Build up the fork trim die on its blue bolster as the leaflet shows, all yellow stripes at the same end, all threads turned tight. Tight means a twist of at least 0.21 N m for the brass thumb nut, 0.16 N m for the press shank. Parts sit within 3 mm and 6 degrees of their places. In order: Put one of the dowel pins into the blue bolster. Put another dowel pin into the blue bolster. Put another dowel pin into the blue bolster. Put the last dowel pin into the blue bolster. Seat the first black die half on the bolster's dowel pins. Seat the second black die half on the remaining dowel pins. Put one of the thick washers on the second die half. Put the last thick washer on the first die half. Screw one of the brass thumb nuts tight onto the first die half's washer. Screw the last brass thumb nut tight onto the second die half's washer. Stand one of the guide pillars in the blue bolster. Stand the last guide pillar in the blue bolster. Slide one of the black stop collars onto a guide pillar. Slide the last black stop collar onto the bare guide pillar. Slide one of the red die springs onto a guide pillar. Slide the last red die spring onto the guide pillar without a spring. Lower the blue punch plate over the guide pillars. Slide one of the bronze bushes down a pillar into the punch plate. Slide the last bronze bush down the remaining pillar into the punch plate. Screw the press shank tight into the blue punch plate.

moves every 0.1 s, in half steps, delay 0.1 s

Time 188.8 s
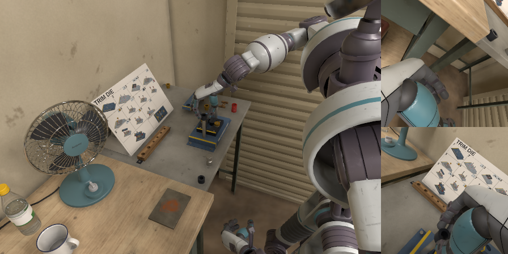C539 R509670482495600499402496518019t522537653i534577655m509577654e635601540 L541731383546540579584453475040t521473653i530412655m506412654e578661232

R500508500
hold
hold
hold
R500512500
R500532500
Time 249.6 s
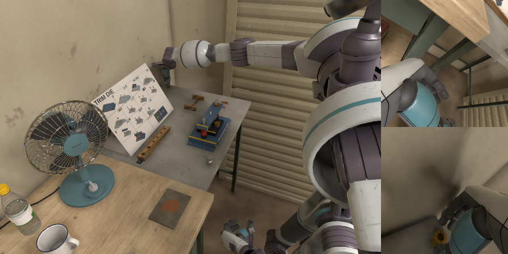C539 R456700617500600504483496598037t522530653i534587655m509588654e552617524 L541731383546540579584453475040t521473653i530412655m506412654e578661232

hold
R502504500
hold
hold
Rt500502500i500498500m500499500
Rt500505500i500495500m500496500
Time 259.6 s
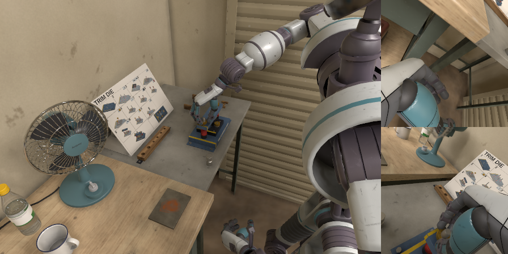C539 R509677483496600495401495483018t522539653i534577654m509578654e634589542 L541731383546540579584453475040t521473653i530412655m506412654e578661232

R500500500500498500500t501513496i499493498m499495498
R500500500500494500500t500505499i500498499m500498499
R500500500500492500500t500499500i500501500m500501500
R500498500500492500500
R500500500500494500500t500499500i499501500m500501500
R500500500500494500500m500501500
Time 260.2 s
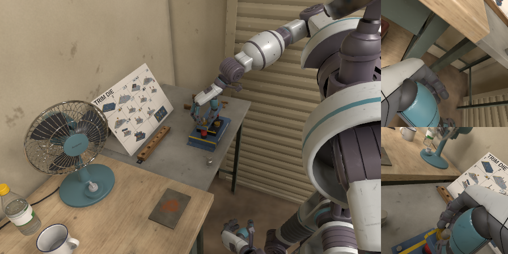C539 R509677483496600495403495478022t522536653i534579655m509580654e634589542 L541731383546540579584453475040t521473653i530412655m506412654e578661232

R500500500500492500500t500497500i500503500m500503500
R498498502500492500500t500493500i500508500m500507500
R498488502t500491500i500509500m500509500
R500476500t500494500m500506501
R502458498m500502501
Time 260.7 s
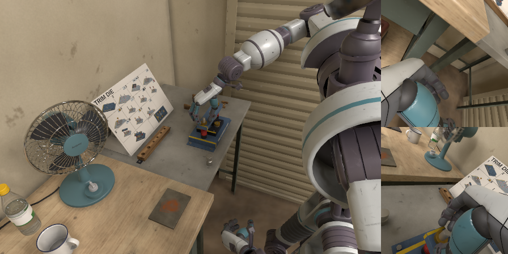C539 R509675483496600494404495473039t522528653i534588655m509589654e634589542 L541731383546540579584453475040t521473653i530412655m506412654e578661232

R502450496500498498500
R502460486500490498500m500499500
R501484472500478500500
R502514450502462500500
R502536434502448500500
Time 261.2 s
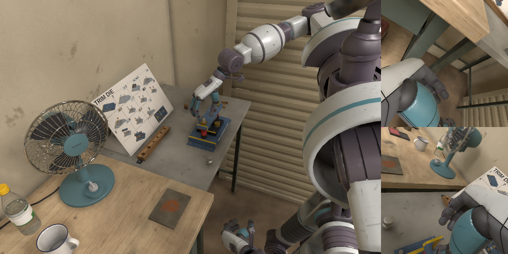C539 R510668477498600495409496459040t522527653i534588655m509588655e633589542 L541731383546540579584453475040t521473653i530412655m506412654e578661232

R503554422502440500500
R503560420502438500500
R504564418502438500500
R503562420500440500500e418556498
R504552432500448502500
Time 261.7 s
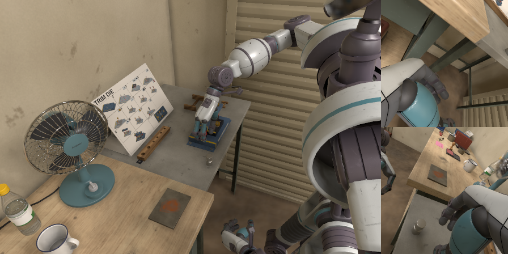C539 R511684456500600496444496417040t522527653i534589655m509588655e614603542 L541731383546540579584453475040t521473653i530412655m506412654e578661232

R503540444502458502500
R502528462502472500500
R503514476500482500500
R501504490
hold
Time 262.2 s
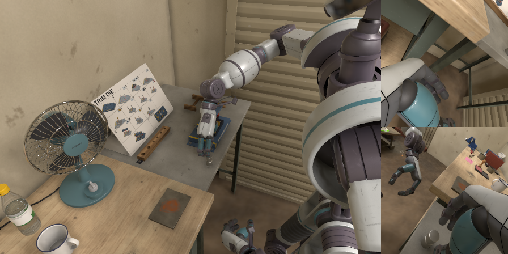C539 R511690447499600496465496406040t522527653i534589655m509588655e605610541 L541731383546540579584453475040t521473653i530412655m506412654e578661232

hold
R507506495t500502500i500498500m500498500
R511514489500498500500i500499500
R511528489t500508499i500496500m500496499
R507534495500500500500t500502500i500498500m500498500
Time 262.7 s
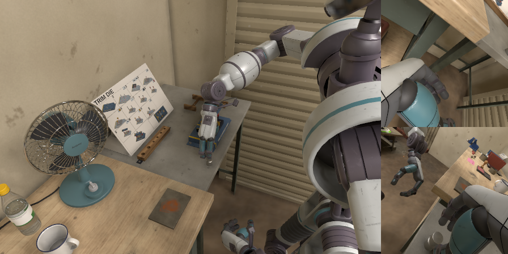C539 R513693446499600496466496406035t522530653i534587655m509586655e604611541 L541731383546540579584453475040t521473653i530412655m506412654e578661232

R502532498t500506499i500497499m500497499
R500524500t500498500i500499500m500501500
R500512500i500501500m500501500
Ri500501501
hold
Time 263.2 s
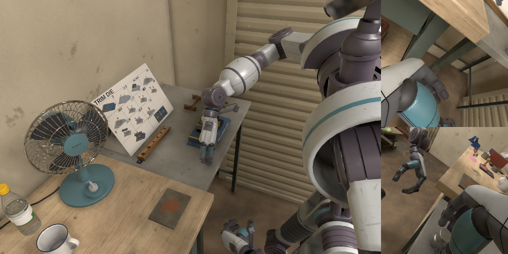C539 R514698445500600496465496406034t522531653i534585655m509585654e604613540 L541731383546540579584453475040t521473653i530412655m506412654e578661232

R500500500
Rt500501500i500497499m500499500
Rt500504500i500494499m500496500
Ri500494500
Rt500504500m500495500
Rt500503500i500496500m500495500
Rt500503500i500495500m500495500
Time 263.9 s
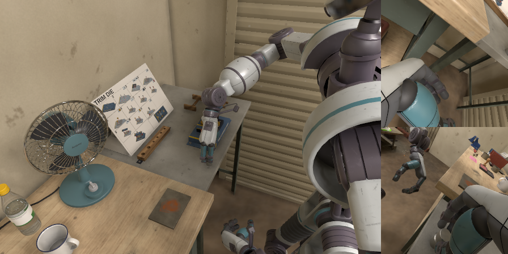C539 R513698445500600496465496406024t522535653i534579655m509580654e604613540 L541731383546540579584453475040t521473653i530412655m506412654e578661232

Rt499503500i500495500m500495500
Rt499500500i500499500m501500500
Rt500505499i499498499m500498499
Rt501511497i499496498m500496498
R500498500t501514496i499494498m499494497
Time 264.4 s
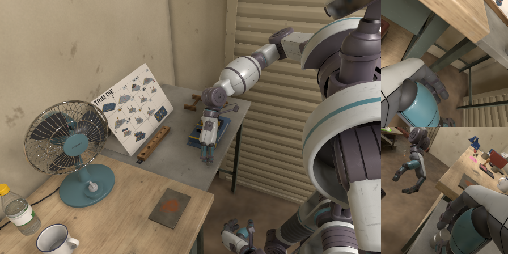C539 R514698445500600496465496406019t522537653i534576655m509577654e604613540 L541731383546540579584453475040t521473653i530412655m506412654e578661232

R500488500t501512497
R500474504500498500500t501513497i499493498m500493498
R502452518500490500500
R504434535500482500500
R504424555500470500500
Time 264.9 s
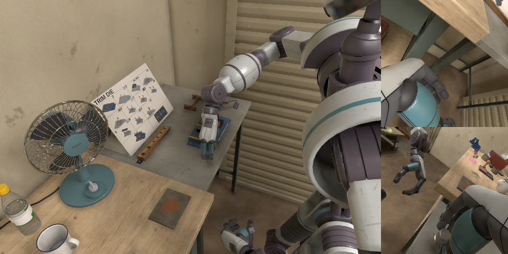C539 R514691448499600496470496405017t522538653i534576654m509577655e606609541 L541731383546540579584453475040t521473653i530412655m506412654e578661232

R504426571500462498500
R503430581500456498500
R504436587500454498500e497472506
R506440589500452498500e491476505
R505444591500450498500e484482502
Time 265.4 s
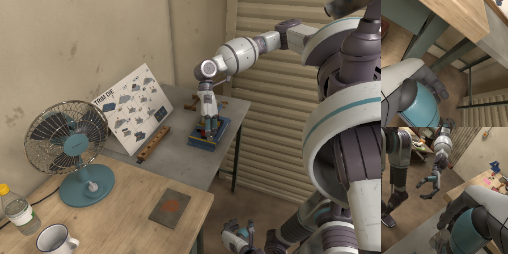C539 R515673467500600496505496400017t522538653i534576654m509577655e608601543 L541731383546540579584453475040t521473653i530412655m506412654e578661232

R505446593500450496500
R503448595502450496500
R503458593502450496500
R504462589502452498500
R503472575502458498500
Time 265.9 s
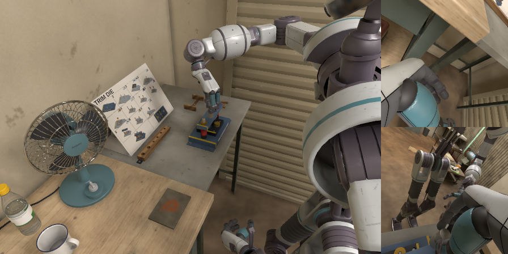C539 R517660491502600495547495412017t522538653i534576654m509577655e604599543 L541731383546540579584453475040t521473653i530412655m506412654e578661232

R503484559502466498500
R502508534502480496500
R500528516502490498500e490502499
R500534502
R500524502
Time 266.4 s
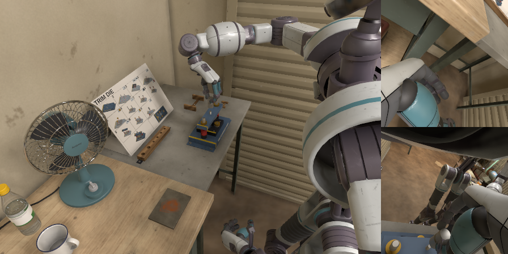C539 R517661501504600496564494424017t522538653i534575654m509577655e601600543 L541731383546540579584453475040t521473653i530412655m506412654e578661232

R500512500
R502504500
hold
hold
hold
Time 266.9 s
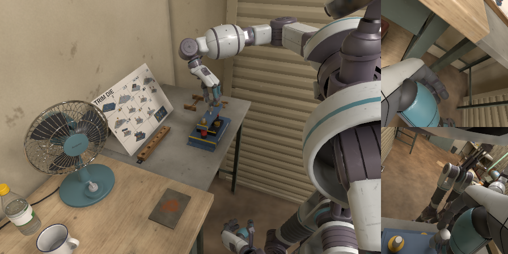C539 R517663501504600496564495424017t522538653i534575654m509577655e601600543 L541731383546540579584453475040t521473653i530412655m506412654e578661232

R500502500
R500506498500500502500
R500508498
R500506500
R500504500
R500504500
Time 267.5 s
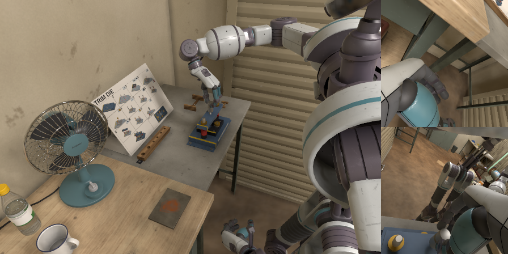C539 R517665501503600496564495424017t522538653i534575654m509577655e601601543 L541731383546540579584453475040t521473653i530412655m506412654e578661232

R500506500
R500508500
R500508500
R500506500t502513496m499493496
R500504500
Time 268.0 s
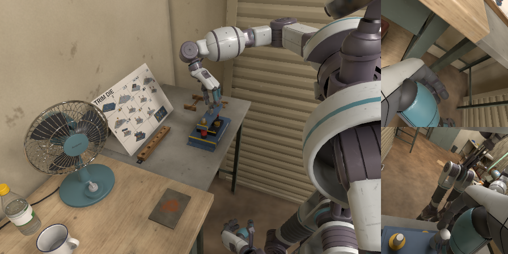C539 R517667501503600496564495423017t522538653i534575654m509577655e601601543 L541731383546540579584453475040t521473653i530412655m506412654e578661232

R500504500
hold
hold
R500502500500514500500
R500500500500530500500t502514496i499493498m500493498
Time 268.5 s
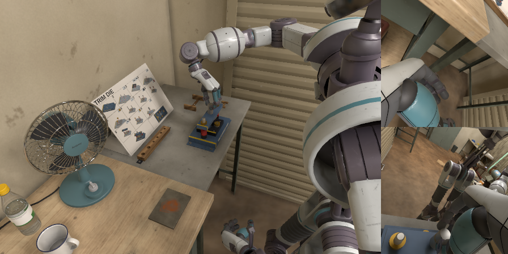C539 R517668501503600496562495421017t523538653i534576654m509576654e602601543 L541731383546540579584453475040t521473653i530412655m506412654e578661232

R502500500500550500500
R502502500500568502500i498492498
R502502500500590502500t501514496
R504500500500606502500
R504500500500614502500t501513497i499493498
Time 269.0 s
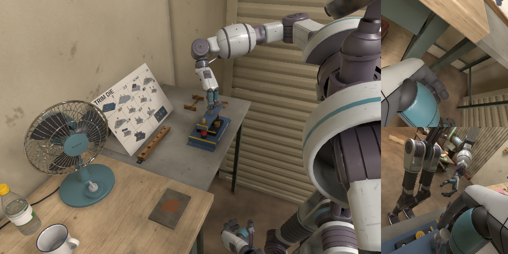C539 R518668501501600497500497400017t523538653i533575655m509576654e620595543 L541731383546540579584453475040t521473653i530412655m506412654e578660232

R502500500498614504500i499494498m499494498
R502500500498600504500t501512497
R502500500498586504500t501511497i499495498m500495498
R502500500500576504500t501509497
R502500498500566504500t500509498
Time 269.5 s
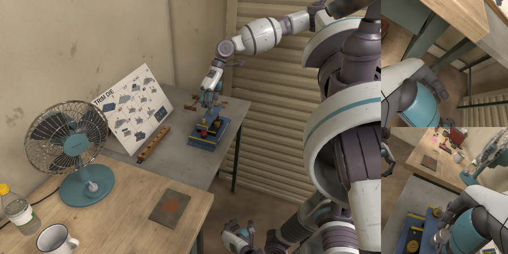C539 R518668501499600498424498435017t523538653i534576654m509576654e642582540 L541731383546540579584453475040t521473653i530412655m506412654e578660232

R500500498500558502500t500510497e538482488
R500500498500552502500t501513497i499493499m500494498
R500500498500550502500i499493498
R502498498500552502500t502515496m499493498
R500500498500552502500t502513497m499493497
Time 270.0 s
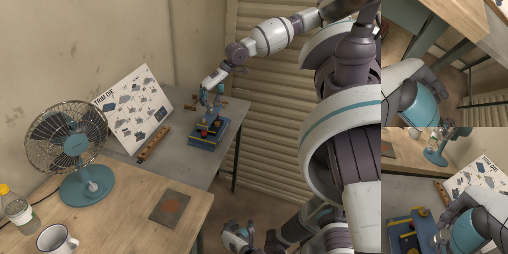C539 R518668501497600499402497482017t522538653i534575655m509576654e648578538 L541731383546540579584453475040t521473653i530412655m506412654e578661232

R500500498502552502500t501510497i499495498m500494497
R500500498502552500500t501509498m500495498
R500500498500554500500i499496499
R500500498500562500500i499495499
R498500498502566502500t502510497
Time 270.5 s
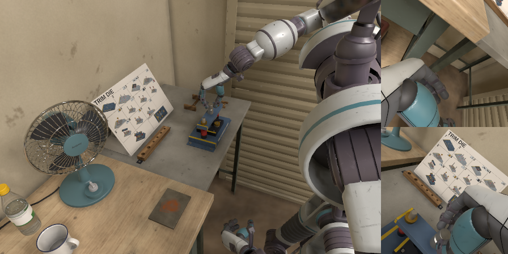C539 R518668501497600500404497526017t522538653i534576655m509577654e647580538 L541731383546540579584453475040t521473653i530412655m506412654e578661232

R498498500502546502500
Rt501509497
hold
hold
R500500500502496500500t501505499i499498499m500498499
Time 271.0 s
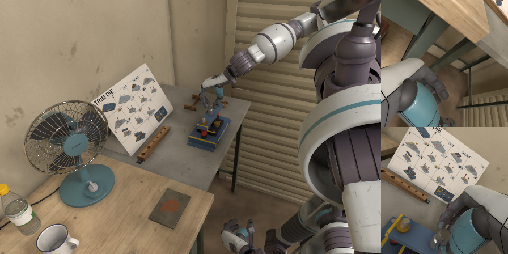C539 R518668501496600502411496545018t522538653i534575655m509576654e643583540 L541731383546540579584453475040t521473653i530412655m506412654e578661232

R500500500502494498500t500500501i500501500m500500501
R500500498500490498500t500499500m500501500
R500500500500482500500
R502502500498460500500t500499499i500501500m500501499
R502500500498442500500m500502500
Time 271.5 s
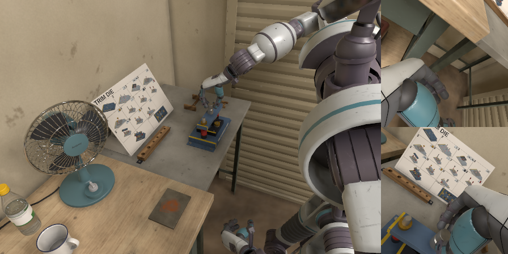C539 R518668501497600502405497530021t522536653i534577655m509578654e646581539 L541731383546540579584453475040t521473653i530412655m506412654e578661232

R502500500498438500500t500497500i500504500m500504500
R502500502500444500500t500498500i500503500
R500500502498448500500t500499500i500502500
R498500502498450500500i500502500
R498500504498450500500
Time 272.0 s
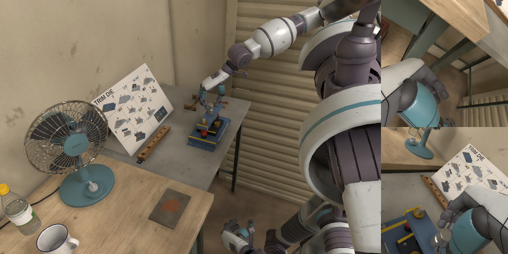C539 R518668501497600500402497480027t522534653i534581655m509582654e648577538 L541731383546540579584453475040t521473653i530412655m506412654e578661232

R500500502498450500500t500500501
R500500502498448500500
R500500502498448500500
R498502502498444500500
R498500500498432498500
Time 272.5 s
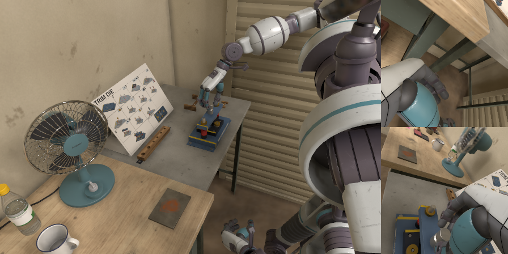C539 R518668502497600498422497438027t522534653i534582655m509582654e644581539 L541731383546540579584453475040t521473653i530412655m506412654e578661232

R498500500498422498500
R498500502500410498500
R498502502500398498500
R496502500500390496500
R496502500501388494500e376570508
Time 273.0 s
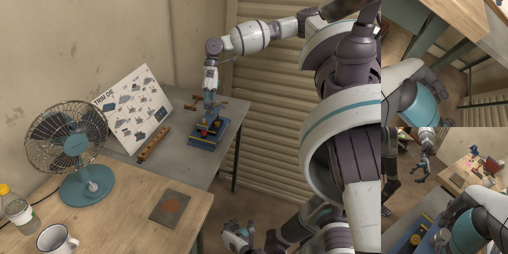C539 R518668501499600496493496400027t522534653i534582655m509582654e624595543 L541731383546540579584453475040t521473653i530412655m506412654e578661232

R496500500501386494500
R496498498502386496500
R498502498502398496500
R498500498504412496500e417526490
R500500500505440495500
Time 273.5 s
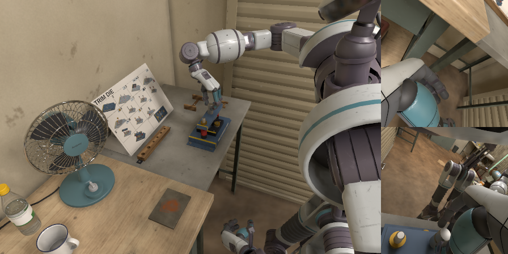C539 R517668501503600496575496435027t522534653i534582655m509582654e599607542 L541731383546540579584453475040t521473653i530412655m506412654e578661232

R500500500502472496500
hold
R502500500502500498500
hold
Rt499501500i499499500
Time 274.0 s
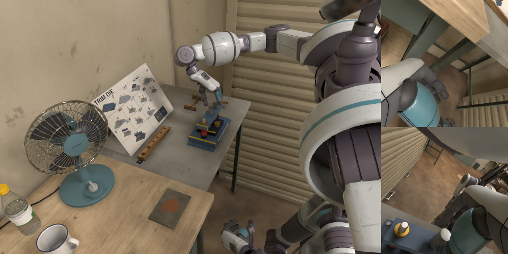C539 R517668501505600498583495444027t522534653i534582655m509582654e595608542 L541731383546540579584453475040t521473653i530412655m506412654e578661232

R498500500500502500500t499505500i499495500m500497500
R500500500500504500500t500506500i500494500m500495500
R500500502500510500500
R502500502500514500500t500504498i500498499m500500499
R502502500500528500500t501510497i499496498m500498498
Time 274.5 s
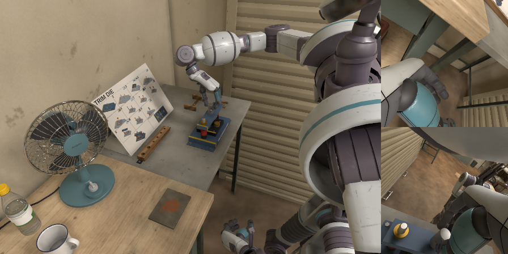C539 R517668501504600498578495438020t521537653i534577655m509579654e596607542 L541731383546540579584453475040t521473653i530412655m506412654e578661232

R502500500500550500500t502513496i499495498m500496498
R502500500500574500500t503514496i499494498m500495498
R504498500500592502500t503515496
R504498500500602502500t503515496i499493498m500495498
R504498498500606504500
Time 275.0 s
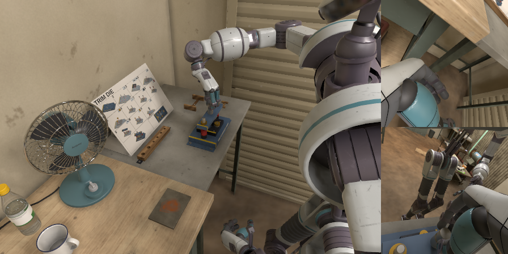C539 R517668501503600497525497403017t520539653i534577654m509578653e613602543 L541731383546540579584453475040t521473653i530412655m506412654e578661232

R502498498500608504500
R502498498500608504500
R502498498498602504500
R502498498499592506500
R502498498499584506500
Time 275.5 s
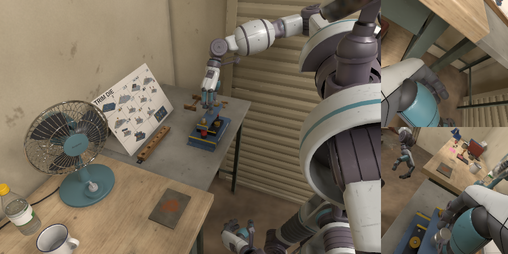C539 R518669502500600498433498426017t521539653i534576654m509578653e638585541 L541731383546540579584453475040t521473653i530412655m506412654e578661232

R500498498500570504500e556460484
R500498498500558504500
R500498498500554504500
R500498496500552502500
R498498496500550502500
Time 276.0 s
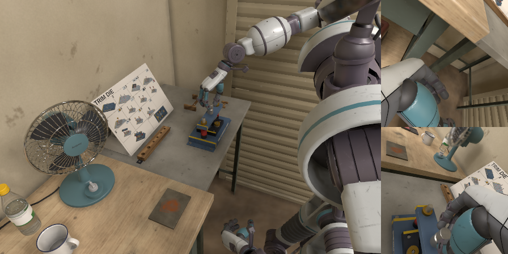C539 R518669501498600499406498465017t520540653i534577654m509578653e647578538 L541731383546540579584453475040t521473653i530412655m506412654e578661232

R498498496502550502500
R500498496502550502500t504515496i498493498
R498498498502550502500
R498498498500556500500
R498498498502562500500
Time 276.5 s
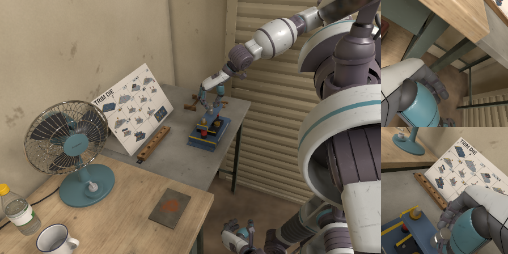C539 R518669501497600500401497510017t521540653i534577654m509578653e648578538 L541731383546540579584453475040t521473653i530412655m506412654e578661232

R498498498502546502500
hold
R498498500502504500500
R498498500
hold
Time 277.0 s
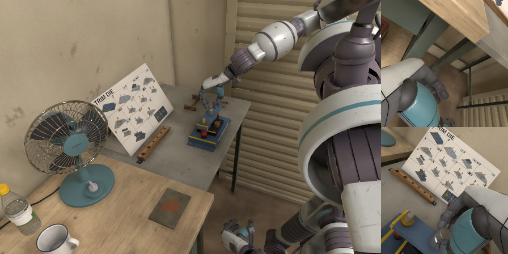C539 R518669501497600502405496530017t521540653i534577654m509578653e645580539 L541731383546540579584453475040t521473653i530412655m506412654e578661232

Rt504513497i499493498m500495499
R498498500500498500500t502505498i499497499m500498499
R498498500500494500500t500500499i500501500m500501500
R500498498500490500500t500499500
R500498498500486500500i500501500
R500500500500470500500i500501500m500501500
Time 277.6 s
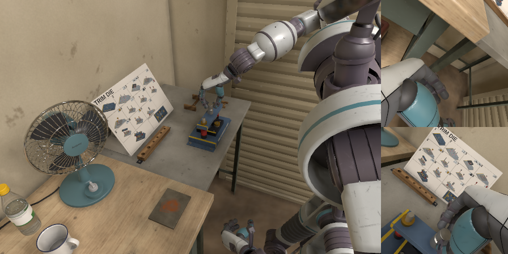C539 R518668501497600502403497525021t521537653i534578654m509579654e646579538 L541731383546540579584453475040t521473653i530412655m506412654e578661232

R500500500500452500500t500499500i500503500m500503500
R502500502500444500500t500498500
R500500502498446500500
R500500504498448500500t500498500i500501500
R498500504498448500500i500501500
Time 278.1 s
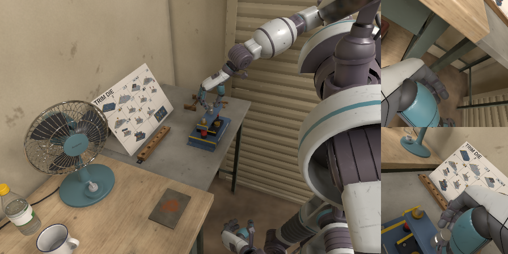C539 R518668501497600501401497484026t521535653i534581654m509582654e648576538 L541731383546540579584453475040t521473653i530412655m506412654e578661232

R500500502498448500500
R500500502498446500500m500500501
R500500502498444500500
R498500500498440498500
R498500500498436498500
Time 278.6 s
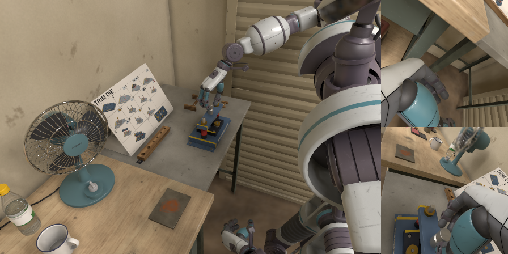C539 R518668501497600498424497435027t521534653i534582654m509582655e643580540 L541731383546540579584453475040t521473653i530412655m506412654e578661232

R498500500498418498500
R498500502500402498500
R496500502500390498500e391576518
R496502502500386496500
R496500500500384496500
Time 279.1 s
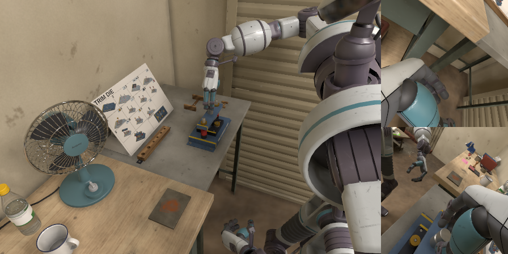C539 R518668501498600496489496401027t521534653i534582654m509582655e622596543 L541731383546540579584453475040t521473653i530412655m506412654e578662232

R498502498501384494500
R496498498503398494500
R496498498503416494500
R498500498502448496500
hold
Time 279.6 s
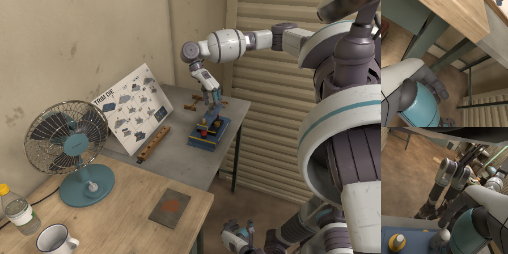C539 R517668501503600496571495430027t521534653i534582654m509582655e600608542 L541731383546540579584453475040t521473653i530412655m506412654e578662232

hold
R502500500502500498500
Rt501501500i500499500m500498500
R500500500500502500500t501505500i500496500m500495500
R500500500500506500500i500495500m500495500
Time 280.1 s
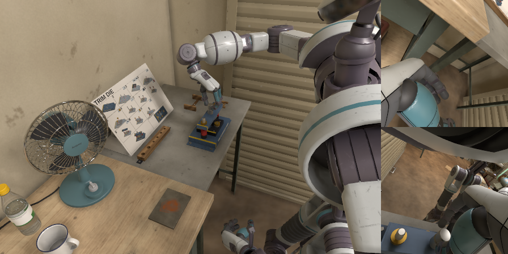C539 R517668501504600497572495431026t521535653i534581654m509581655e599608542 L541731383546540579584453475040t521473653i530412655m506412654e578661232

R502500502500510500500t500504500m500496500e508490501
R502500502500518500500t500503499i500500499m500499499e514488502
R502500502500538500500t501509497i499498499m500497498
R502504500500562500500t502515495i499495498m500493496
R504500500500586500500
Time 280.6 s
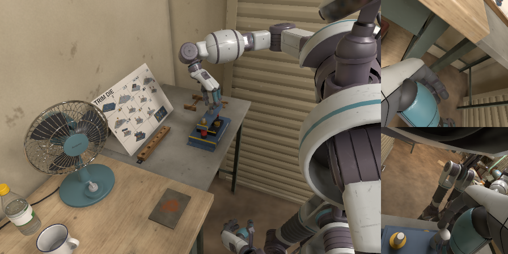C539 R517668501504600497550496414018t521539652i533578654m509577654e605605543 L541731383546540579584453475040t521473653i530412655m506412654e578661232

R504500500500604502500t502514496i499494498
R504500500500614502500m499493498
R504498498500616504500
R504498498500610504500i499494499
R504498498500602504500
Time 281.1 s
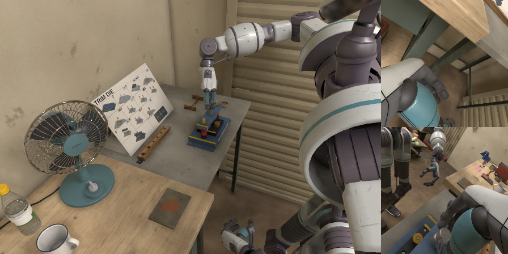C539 R518668502501600498466498406017t520539652i533577654m508577654e632590542 L541731383546540579584453475040t521473653i530412655m506412654e578661232

R502500498500588504500
R502500498499572506500
R502500498500560504500e542464487
R500500498500556504500
R500500498502554502500
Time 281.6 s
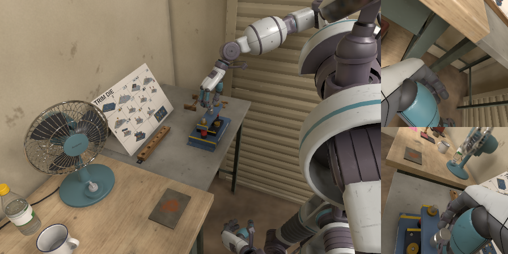C539 R518668501499600498414498449017t520539652i533577654m508577654e645578539 L541731383546540579584453475040t521473653i530412655m506412654e578661232

R502500496502552502500
R500500496500550502500
R500500496500550502500e511504495
R500500498502552502500t504514496
R500500498502558500500
